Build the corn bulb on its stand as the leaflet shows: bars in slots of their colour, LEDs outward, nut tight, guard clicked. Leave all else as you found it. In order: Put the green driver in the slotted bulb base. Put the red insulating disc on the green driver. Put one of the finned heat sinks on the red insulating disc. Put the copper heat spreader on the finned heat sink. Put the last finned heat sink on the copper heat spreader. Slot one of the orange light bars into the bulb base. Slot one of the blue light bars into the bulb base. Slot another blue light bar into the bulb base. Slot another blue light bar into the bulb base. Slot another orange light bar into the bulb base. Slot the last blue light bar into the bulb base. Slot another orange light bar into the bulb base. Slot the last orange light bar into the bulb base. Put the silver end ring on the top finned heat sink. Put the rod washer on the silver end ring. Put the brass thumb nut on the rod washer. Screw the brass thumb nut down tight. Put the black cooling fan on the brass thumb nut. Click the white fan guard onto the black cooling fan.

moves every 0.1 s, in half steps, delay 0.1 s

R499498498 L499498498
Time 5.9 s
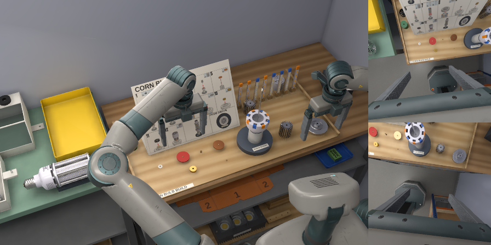C549 R612793491500600500593500536128e695740479 L494788484500600500593500536128e445734415

B503499500
B512498501
B525495502
B537493502
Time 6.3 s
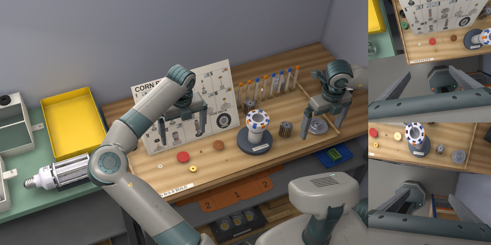C549 R612792493500600500593500536128e694741480 L493787485500600500593500536128e445734416

B546491503
B551490503
B553490504
B552490503
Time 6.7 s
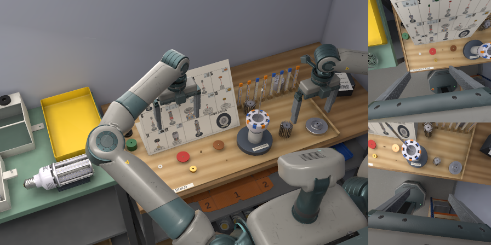C549 R607793514500600499593500537128e690741499 L488788505500600500593500537128e441734433

B547491503
B539493503
B529495502
B517497501
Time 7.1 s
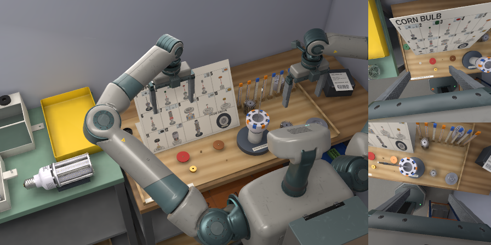C549 R602793533500600499593500538128e685740519 L484788523500600499592500538128e437734451

hold
hold
hold
hold
